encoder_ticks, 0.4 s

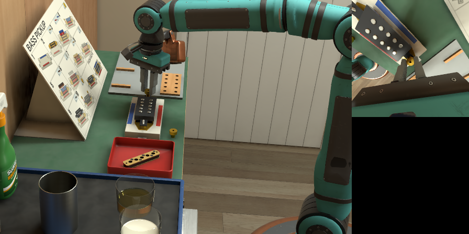R joints 15 -2 104 0 78 105, 610 -150 63, 0 0 -100, 87 -50 0, 19. Camera 448 1371 858, 4 -86 -50, -99 -9 7
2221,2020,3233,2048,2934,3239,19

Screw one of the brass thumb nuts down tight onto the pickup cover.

2220,2022,3233,2046,2936,3901,33
